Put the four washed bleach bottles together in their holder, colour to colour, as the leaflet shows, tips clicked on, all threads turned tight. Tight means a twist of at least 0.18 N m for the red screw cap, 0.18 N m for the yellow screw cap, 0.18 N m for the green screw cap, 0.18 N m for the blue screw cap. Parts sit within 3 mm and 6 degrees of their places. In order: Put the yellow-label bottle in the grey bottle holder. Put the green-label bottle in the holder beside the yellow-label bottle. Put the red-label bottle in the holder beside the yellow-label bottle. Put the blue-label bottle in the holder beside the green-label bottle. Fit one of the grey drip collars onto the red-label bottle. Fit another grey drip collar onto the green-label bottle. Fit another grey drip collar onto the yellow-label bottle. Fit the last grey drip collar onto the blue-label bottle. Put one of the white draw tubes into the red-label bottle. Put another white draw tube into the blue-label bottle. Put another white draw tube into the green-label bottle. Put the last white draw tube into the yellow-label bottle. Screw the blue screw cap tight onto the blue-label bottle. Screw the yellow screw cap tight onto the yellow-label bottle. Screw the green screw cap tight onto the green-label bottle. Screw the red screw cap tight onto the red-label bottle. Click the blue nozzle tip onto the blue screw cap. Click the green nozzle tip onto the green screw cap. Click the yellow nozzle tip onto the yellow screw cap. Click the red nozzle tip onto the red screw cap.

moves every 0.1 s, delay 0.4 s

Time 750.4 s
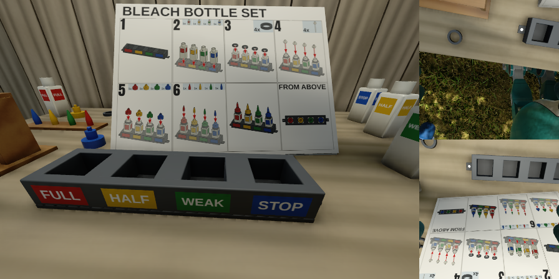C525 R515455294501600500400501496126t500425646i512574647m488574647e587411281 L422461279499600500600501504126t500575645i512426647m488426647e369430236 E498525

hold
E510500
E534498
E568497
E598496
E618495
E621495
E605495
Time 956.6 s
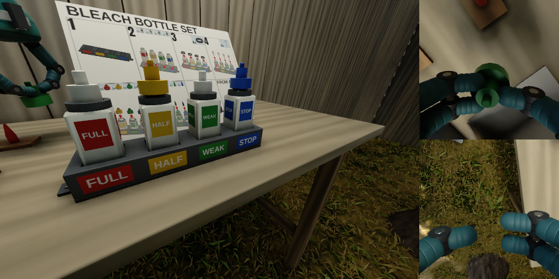C524 R565474292500600500466500594020t500481629i512518631m488518631e627444261 L419508319498600501501499600010t500515629i512488631m488488631e374439262 E500525

L542476491499464498500e518482516
L546478494499465499500e523482521
L549481496499466498500e528483524
L552485499499467498500e532482525
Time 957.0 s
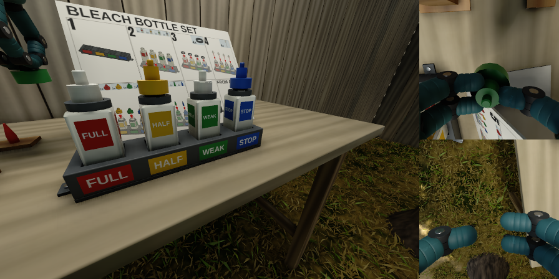C524 R565474292500600500466500594020t500481629i512518631m488518631e627444261 L436495311501600501445500583010t500515629i512488631m488489631e377434263 E500525

L552488501499469498500e536482524
L553492502499471498500
L553496503499472498500
L553499505499473498500
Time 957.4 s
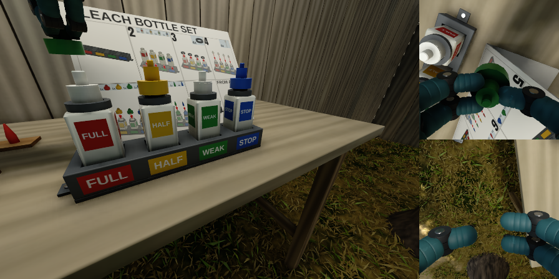C524 R565474292500600500466500594020t500481629i512518631m488518631e627444261 L457488309502600501412502547010t500515629i512488631m488489631e389426273 E500525

L552503505499474499500
L541506505500478499500
L530508503500482499500e531486503
L523508502499484498500e536467488
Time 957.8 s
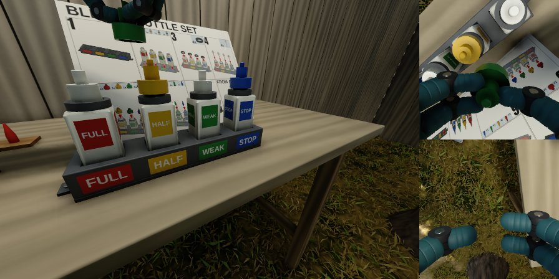C524 R565474292500600501466500594020t500481629i512518631m488518631e627444261 L477486311504600501401504512010t500515629i512488631m488489631e407420283 E500525

L520508503500485498500e541460480
L513510504501487499500e535470482
L505512503501491500500e524483488
L500508501e511493494
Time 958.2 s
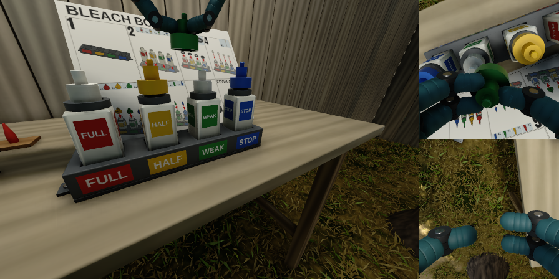C524 R565474292500600500466500594020t500481629i512518631m488518631e627444261 L493490312505600501402505480010t500515629i512488631m488489631e424412284 E500525

L499503500500499499500e502498498
Le499500500
hold
L500502500
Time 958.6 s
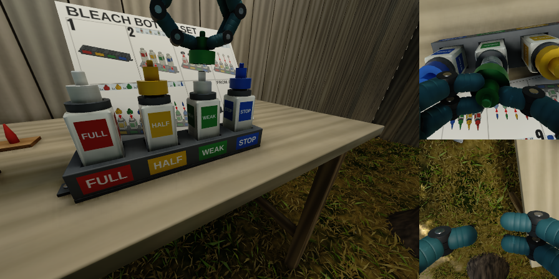C524 R565474292500600500466500594020t500481629i512518631m488518631e627444261 L496494313505600502405505469010t500515629i512488631m488489631e435403279 E500525

L500508500500500498500
L500513500500500497500
L500512500
L500509500
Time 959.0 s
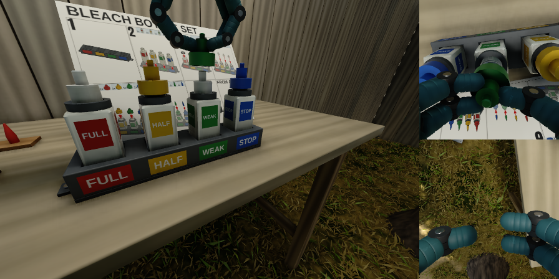C524 R565474292500600501466499594020t500481629i512518631m488518631e627444261 L496494313506600502405506469010t500515629i512488631m488489631e435403279 E500525

L500507500
L500505500
L500503500t500488494i500511493
hold
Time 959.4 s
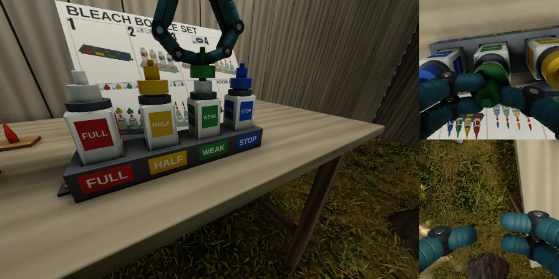C524 R565474292500600500466499594020t500481629i512518631m488518631e627444261 L496499313509600502405509469010t500515629i512488631m488489631e434405281 E500525

hold
L500501500e503498499
L500503500500503500500e502499500
L501502500500514500500
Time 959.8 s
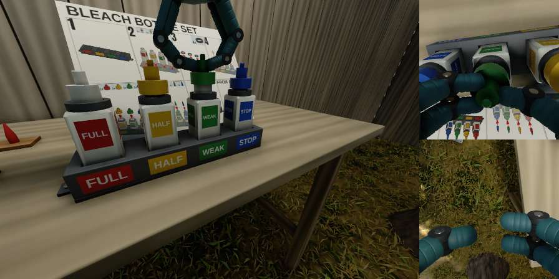C524 R565474292500600500466499594020t500481629i512518631m488518631e627444261 L496500313508600502405509469010t500515630i512488631m488489631e435406281 E500525

L500501500500528500500
L500501499500542502500
L500501499501551503500
L501501499501555504500
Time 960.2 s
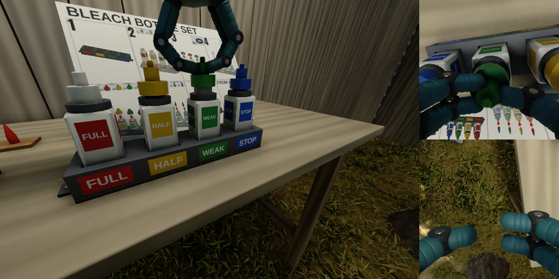C524 R565474292500600500466499594020t500481629i512518631m488518631e627444261 L496501313508600501403509478010t500515630i512488631m488488631e435406282 E500525

L500501499502556504500
L500501499503557503500
L499501499503556502500e497510506
L499501499502556501500
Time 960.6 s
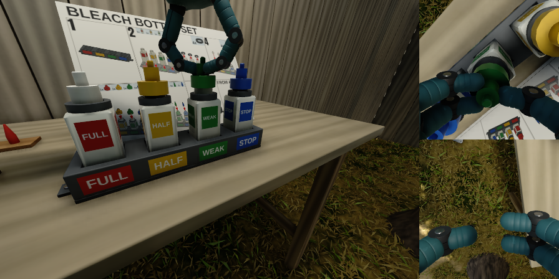C524 R565474292500600500466499594020t500481629i512518631m488518631e627444261 L496501313504600497411505546010t500515630i512488631m488489631e432413287 E500525

L500501499501556500500
L500502499501556500500e494512506
L500502499500557500500
L499502499500557500500
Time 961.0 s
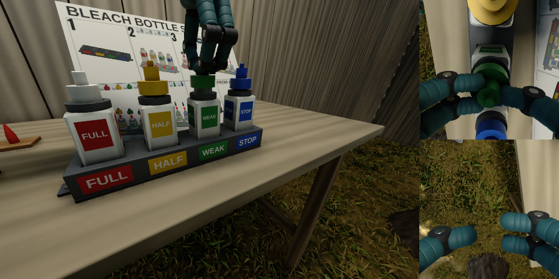C524 R565474292500600500466499594020t500481629i512518631m488518631e627444261 L496501313500600500475500597010t500515630i512488631m488489631e430418290 E500525

L499502500500556500500e494513506
L499502500500556500500
L500502500500556499500e495512505
L500502499500556499500
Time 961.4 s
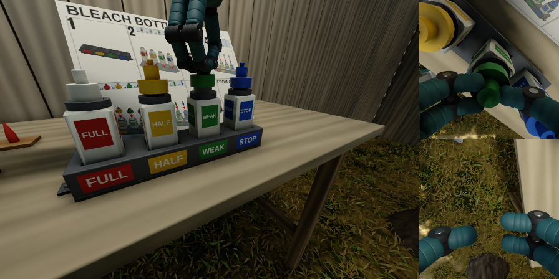C524 R565474292500600501466499594020t500481629i512518631m488518631e627444261 L496501313500600500556500583010t500516630i512488631m488489631e427424293 E500525

L500502499501557500500
L500502500500557500500e498510504
L500502500500556499500
L501502499500556499500
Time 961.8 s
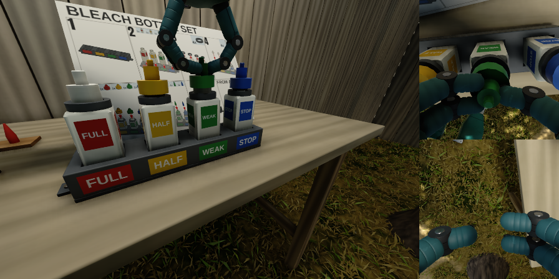C524 R565474292500600501466499594020t500481629i512518631m488518631e627444261 L495501313500600500599500515010t500516630i512488630m488489631e425429295 E500525

L501502499500556499500e498509503
L501502499499557500500
L501502500499557500500
L501502499499557499500
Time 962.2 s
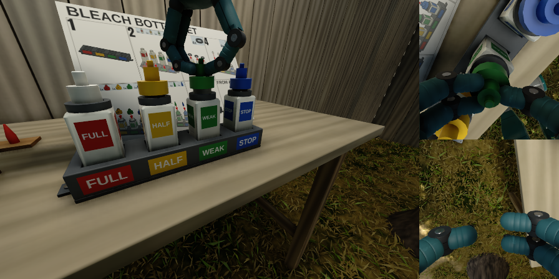C524 R565474292500600500466499594020t500481629i512518631m488518631e627444261 L495501313500600501577501436010t500516630i512487630m488489631e424434297 E500525

L501502499499556499500e499510503
L500502499500556499500
L501502499500555500500t500490494i500509496m500507496
L501502498499547500500t500497498i500503499m500503499e501507503
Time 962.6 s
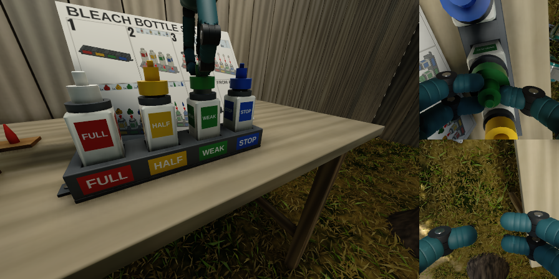C524 R565474292500600500466499594020t500481629i512518631m488518631e627444261 L495501313500600500504500400010t500516630i512487630m488489630e423439298 E500525

L501502498499536500500t500501500i500499500m500499500
L500502499499521500500t500502500i500498500m500498500
Lt500503500i500496500m500496500
Lt500505500i500496500m500495500
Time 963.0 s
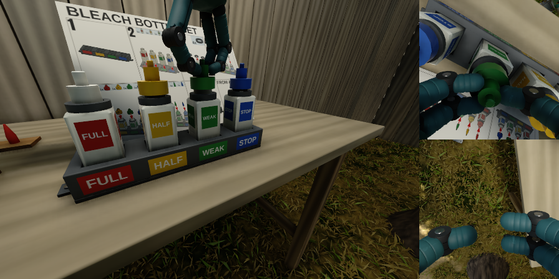C524 R565474292500600500466499594020t500481629i512518631m488518631e627444261 L496501313500600501432501427011t500516630i512487630m488489630e423442299 E500525

L500500499500500500500t500507500i500494500m500491500
Lt500506500m500493500
L500500500
Lt500499500m500499500
